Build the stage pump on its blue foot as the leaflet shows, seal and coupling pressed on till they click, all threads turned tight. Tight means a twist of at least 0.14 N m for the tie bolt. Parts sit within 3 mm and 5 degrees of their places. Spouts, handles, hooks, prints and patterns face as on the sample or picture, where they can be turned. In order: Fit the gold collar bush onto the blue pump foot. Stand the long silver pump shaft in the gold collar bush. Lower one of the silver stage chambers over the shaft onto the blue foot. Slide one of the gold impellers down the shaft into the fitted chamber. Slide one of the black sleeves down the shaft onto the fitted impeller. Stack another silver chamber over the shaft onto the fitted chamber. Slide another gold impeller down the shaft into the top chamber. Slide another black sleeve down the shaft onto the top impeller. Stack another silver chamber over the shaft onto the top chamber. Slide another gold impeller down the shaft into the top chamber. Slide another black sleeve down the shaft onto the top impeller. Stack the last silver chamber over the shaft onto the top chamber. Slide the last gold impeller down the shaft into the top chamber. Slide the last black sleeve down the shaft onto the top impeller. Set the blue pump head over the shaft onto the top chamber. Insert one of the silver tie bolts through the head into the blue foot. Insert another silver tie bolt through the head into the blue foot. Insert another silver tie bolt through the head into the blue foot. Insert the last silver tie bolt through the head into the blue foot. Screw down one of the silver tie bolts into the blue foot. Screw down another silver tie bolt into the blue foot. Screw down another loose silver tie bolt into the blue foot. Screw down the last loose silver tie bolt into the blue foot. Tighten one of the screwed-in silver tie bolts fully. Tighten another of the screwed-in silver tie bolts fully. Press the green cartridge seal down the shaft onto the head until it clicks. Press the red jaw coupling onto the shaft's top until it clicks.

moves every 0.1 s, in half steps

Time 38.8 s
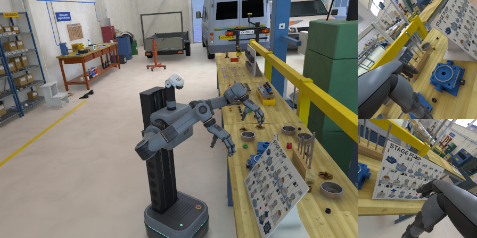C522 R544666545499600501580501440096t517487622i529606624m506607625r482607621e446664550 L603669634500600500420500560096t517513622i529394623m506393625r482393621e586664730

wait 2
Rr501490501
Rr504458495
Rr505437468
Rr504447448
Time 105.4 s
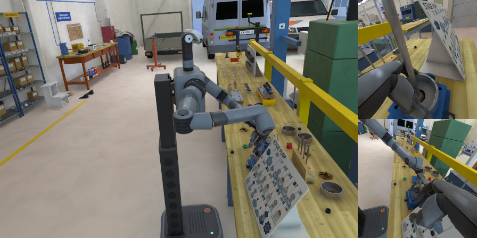C522 R582663548466590526561501579024t517527624i525567624m506567625r487540566e498612514 L613710598467590472436501577096t517514621i529396624m506398625r483404621e568649706

L501506498i501514503r498502500
L502506501i501514503r498502501
Li501514503r498502501
L499506502i501514503r498502500
Li501514503r498501500
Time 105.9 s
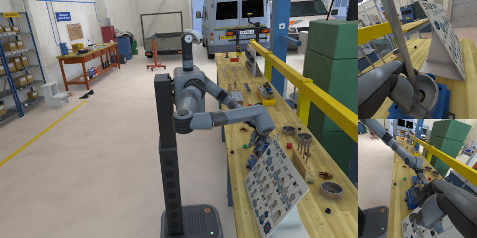C522 R582663548466590526561501579024t517527624i525567624m506567625r487540566e498612514 L613710599467590472436501577096t517514621i529396624m506398625r483404621e568649706

Li501514503r498501500
Li501514503r498502500
Li501514503r498502500
Lt500477505i501510503m500508500r499501500
Lt500492502i500503501m500503500
Lt500501500i500499500m500499500r500499500
Lt500501499i500499499m500499500r500498500
Lt500502499i500498499m500498500r500497500
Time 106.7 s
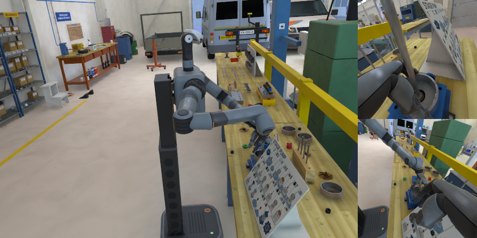C522 R582663548466590526561501579024t517527624i525567624m506567625r487540566e498612514 L613711598467590472436501577096t517517620i529395624m506397625r483402621e568649706

Lt500502499i500497499m500497500r500497500
Lt500505497i501492497m500493498r499493500
L499504502501500503500i501490494m500491496r499487497
Lt500501499i501491494r499488496
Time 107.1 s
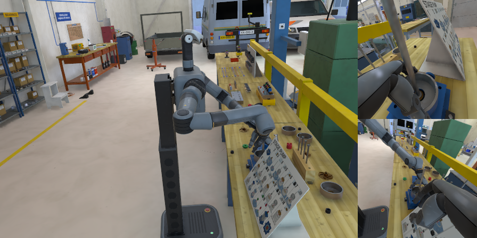C522 R582663548466590526561501579024t517527624i525567624m506567625r487540566e498612514 L613711599466590472436500577096t517521618i530388621m506389622r482392620e568650706

Li500497497
Li500500501
L499496502i500502502
L499490502r500499500
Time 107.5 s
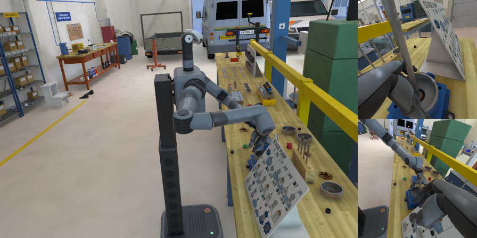C522 R582663548466590526561501579024t517527624i525567624m506567625r487540566e498612514 L613711599466590472436500577096t517520618i530387620m506387621r481387617e568649706

L507478505
L515466511
L534458528
L552454545
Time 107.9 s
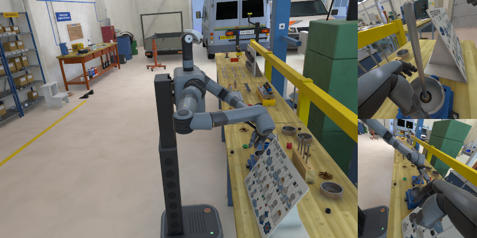C522 R582663548466590526561500579024t517527624i525567624m506567625r487540566e498612514 L618703603466590472436500577096t517520618i530388620m506387621r481386617e570646709

L564452552
L565456555
L551468542
L532480527
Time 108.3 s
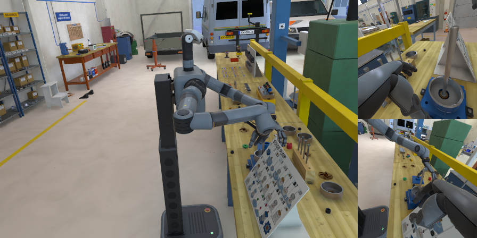C522 R582663548466590526561501579024t517527624i525567624m506567625r487540566e498612514 L630695613466590472436500577096t517520618i530388620m506387621r481386617e574640713

L516490514
hold
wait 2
Lm500501500
Lt500498501i500502501m500516502r501508502
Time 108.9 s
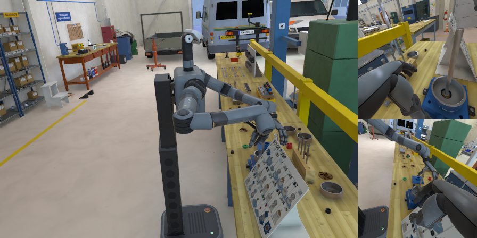C522 R582663548466590526561501579024t517527624i525567624m506567625r487540566e498612514 L631694614466590472436500577096t517520618i530388620m506387621r481386617e574639713

Lt499496502i499505502m500547491r504540500
Lt499494503i499506503m500561469r506568475
Li500505503m500550456r504560455
Lm500525463r502534451
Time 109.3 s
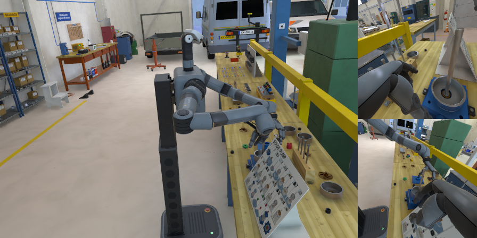C522 R582663548466590526561501579024t517527624i525567624m506567625r487540566e498612514 L631694614466590472436500577078t517515621i529393623m506448594r487451597e574639713

hold
hold
Lm500501498r500500496
Lt500491502i500503501
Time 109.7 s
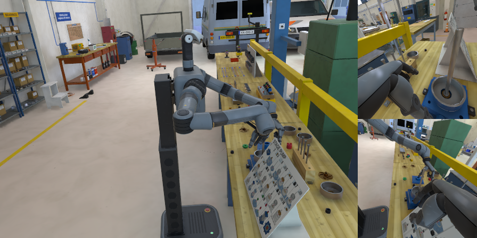C522 R582663548466590526561501579024t517527624i525567624m506567625r487540566e498612514 L631694614466590472436500577070t517513622i529396624m506456575r487460567e574639713

L500502511t500485502i499508501
L499504523t500482502i499512501e496496520
L497510547t500486501i499511500e490496537
L496514570t500488500
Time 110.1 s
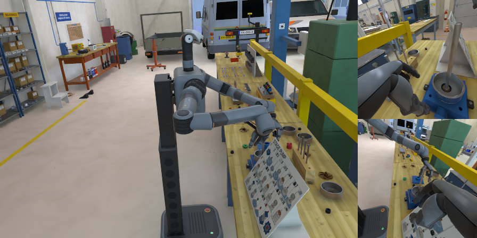C522 R582663547466590526561500579024t517527624i525567624m506567625r487540566e498612514 L631696621466590472436500577045t517494624i527410626m506456575r487460567e573639717

L495516592t500487500i499505499
L494518604502502501500t500485499i499509499
L492522608t500489500i499510500
L494520609501500503500t500493500i499511500
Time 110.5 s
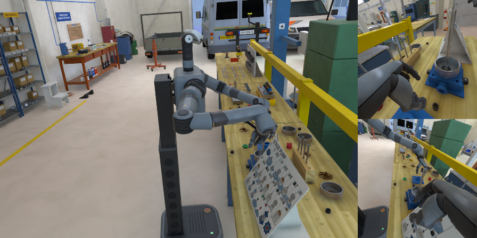C522 R582663548466590526561500579024t517527624i525567624m506567625r487540566e498613514 L629700643466590473437499577025t517479624i527419625m506456575r487460567e566639731

L495520607501500503500t500501500i499512500
L495520607503502503500t500501500i499505500e468486547
L495520607t500499500i499506500e471484542
L494520609t501492499i500508498m500500499
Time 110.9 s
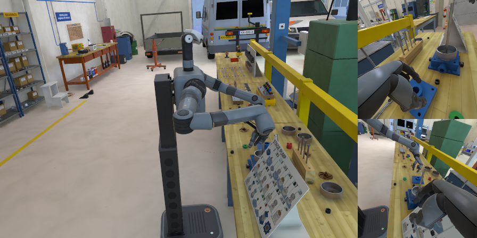C522 R582663548466590526561500579024t517527624i525567624m506567625r487540566e498612514 L628704666465590474437497578020t517479624i526428625m506456575r487460567e559637741

L494520609502502501500t500499500i500503500m500499500
L495520607t500495499i499506499m500500499
L495520607t499502501i500498501m500500501
L493520606503500503500t500501500i500498500
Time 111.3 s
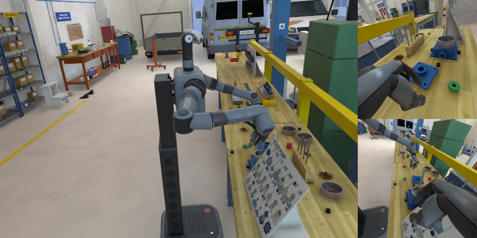C522 R582663548466590526561500579024t517527624i525567624m506567625r487540566e498612514 L627708690464590475438497578015t517476624i525433625m506456575r487460567e552636748

L493520606e486490516
L495520607502502501500e491490511
L494520609502502501500e495494507
L492520608m500500499
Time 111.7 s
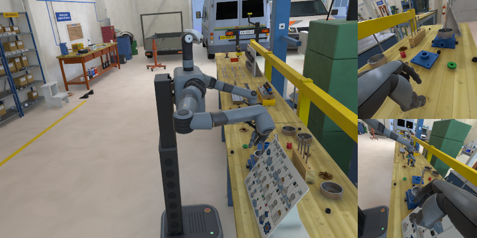C522 R582663548466590526561501579024t517527624i525567624m506567625r487540566e498612514 L625713713463590477438495579017t517477623i526430625m506456575r487460567e549634750

L493520606
L494520604504502502500
L495518596
L497516586
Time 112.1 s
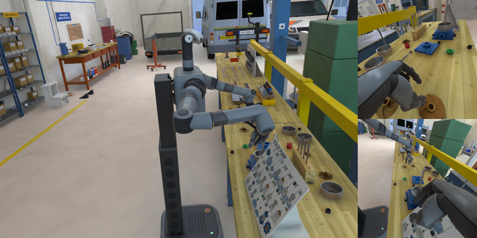C522 R582663548466590526561501579024t517527624i525567624m506567625r487540566e498612514 L624717735462590478439494579017t517477623i526430625m506456575r487460567e552635748

L500512561502500501500
L497506536
L499502517
L499500506
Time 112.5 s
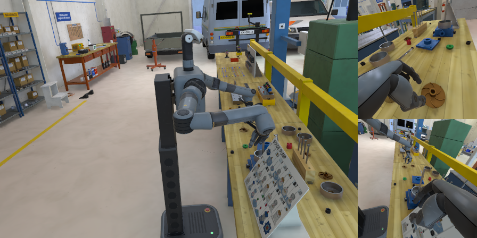C522 R582663548466590526561501579024t517527624i525567624m506567625r487540566e498612514 L623718742462590478439493579017t517477623i526430625m506456575r487460567e556635745

hold
hold
L495504496
L488508493
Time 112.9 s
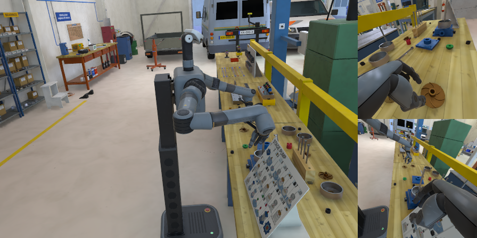C522 R582663548466590526561501579024t517527624i525567624m506567625r487540566e498612514 L623719741462590479439493579017t517477623i526430625m506456575r487460567e556635745

L476514485
L468518479
L471522481e476502520
L480524487499500502500e489504506
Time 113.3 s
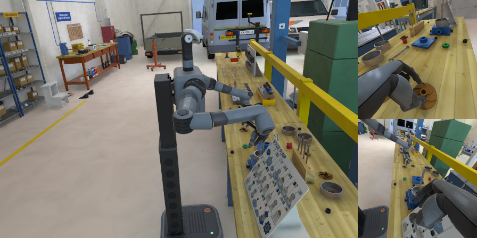C522 R582663548466590526561500579024t517527624i525567624m506567625r487540566e498612514 L617723738462590479439493579017t517477623i526430625m506456575r487460567e549636749

L488526493e501510494
L495526496t500498500i500502500
L500520500t500496500i500504500
L500512500
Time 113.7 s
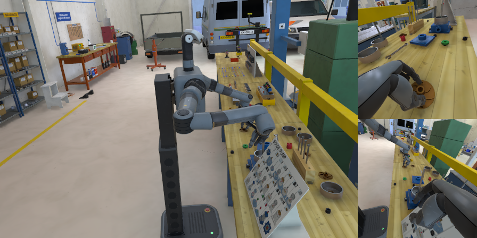C522 R582663548466590526561501579024t517527624i525567624m506567625r487540566e498612514 L616727737461590478439492579013t517474623i525433625m506456575r487460567e550638747

Lt500496500i500504500
Lt500497500i500504500
Lt500497500i500504500
Lt500497500i500504500
Lt500501500i500501500
Lt500497499i500504499
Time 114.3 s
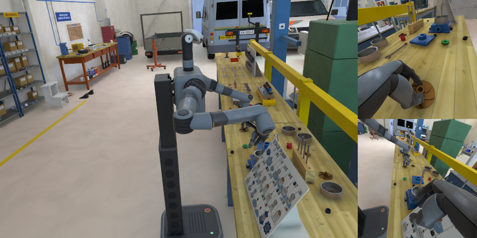C522 R582663548466590526561501579024t517527624i525567624m506567625r487540566e498612514 L616728737461590479439492579009t517472624i525437625m506456575r487460567e550639747

Lt500493498i499508497m500500497r500500497
hold
L500496500t501495499i500505499m500500497r500500497
L500486500t501495499m500500497r500500497
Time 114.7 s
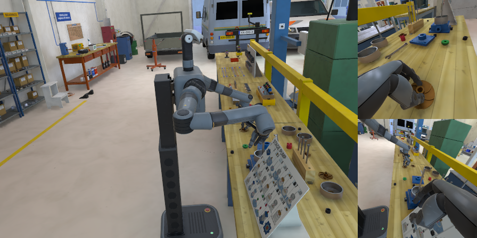C522 R582663548466590526561501579024t517527624i525567624m506567625r487540566e498612514 L616727737461590479439492579007t516471623i525438624m506456572r487460564e550638747

L500476500m500500497r500500497
L500464500t501497500i500503499m500500497
L499458502r500499499
L500462500t502496499i500504498
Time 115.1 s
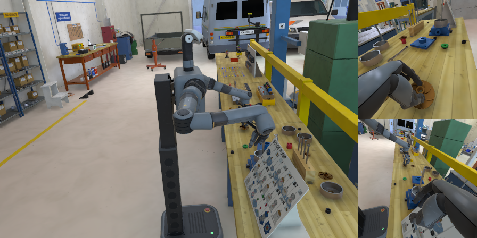C522 R582663548466590526561501579024t517527624i525567624m506567625r487540566e498612514 L616721737461590479439492579008t516471624i525437625m506456568r487460561e547635751

L500474500t502495499i500505499m500500499r500499499
L500488500t501494498
Lt501493498i499506498m500499498r500499498
Li499507497m500500498r500499498
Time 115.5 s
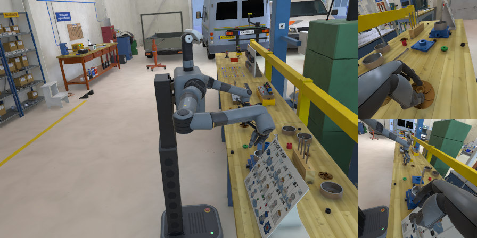C522 R582663548466590526561501579024t517527624i525567624m506567625r487540566e498612514 L616717737461590479439492579007t516470623i525437625m506456567r487458560e545634753

Lm500500497r500499498
L499498497m500500498r500499498
L500492489m500499498
L501486478
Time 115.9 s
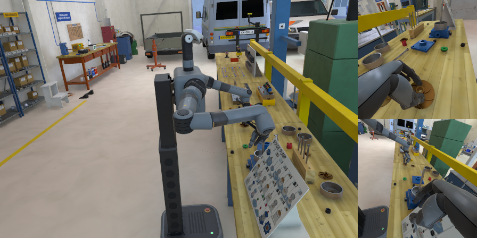C522 R582663548466590526561501579024t517527624i525567624m506567625r487540566e498612514 L616717736461590479439492579007t516471623i525438624m506455564r486457557e545633753

L502474455500498500500
L501464433500496500500
L502452416501494498500e481472522
L502448405500494500500e488470519
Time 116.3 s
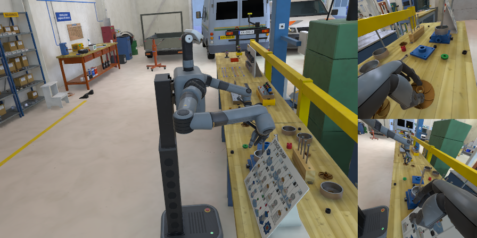C522 R582663548466590526561501579024t517527624i525567624m506567625r487540566e498612514 L617710723462590478437492577008t516471623i525438624m506455564r486457557e541630757

L504446401498494499500
L504446401498494499500
L504444401500494500500
L503446399500494500500
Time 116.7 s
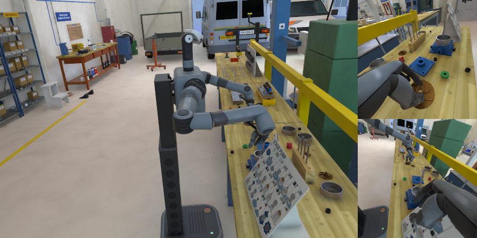C522 R582663548466590526561501579024t517527624i525567624m506567625r487540566e498612514 L618698702463590477434492575008t516471623i525438624m506455564r486457557e541625759

L502448400498494499500
L504448401498494499500e526490492
L505450399500492500500
L503450399500492500500t503493499r500500499
